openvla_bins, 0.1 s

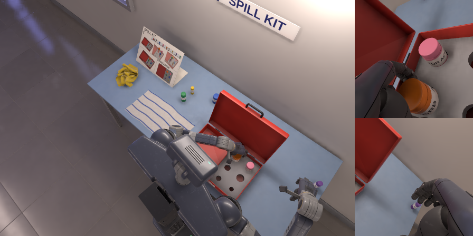R 547 337 1109, 4 46 89, 57 -74 36, 70, tips 15 4 124, 21 89 126, 4 89 125, -12 90 122, -28 92 108. L 385 243 1553, 5 45 89, -100 6 2, 69, tips 15 -4 124, 24 -88 125, 6 -88 125, -10 -41 62, -22 -39 56. Base. Camera 2393, -4 -46 -89

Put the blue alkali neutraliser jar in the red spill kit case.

128 128 128 128 128 128 185 128 128 128 128 128 128 128 128 128 128 128 128 128 128 128 128 128 128 128 128 128 182 128 128 128 128 128 128 128 128 128 128 128 129 128 128 128 128 128 128
